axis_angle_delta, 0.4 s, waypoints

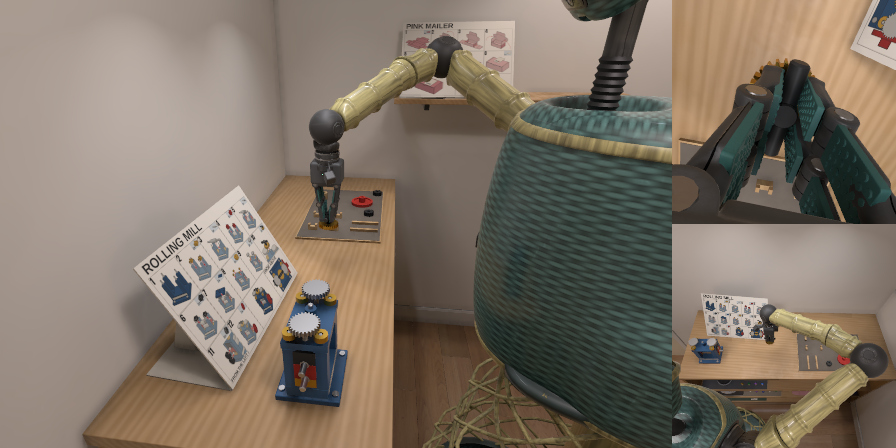R 606 -13 190, 1 0 -100, 92 39 0, 14. Base. Camera 43 771 624, 51 -74 -44, -83 -56 -1

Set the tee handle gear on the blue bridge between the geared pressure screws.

position: -7.4 12.9 2.7; rotation: 0.21 0.02 0.98 1.5; gripper: 0.0
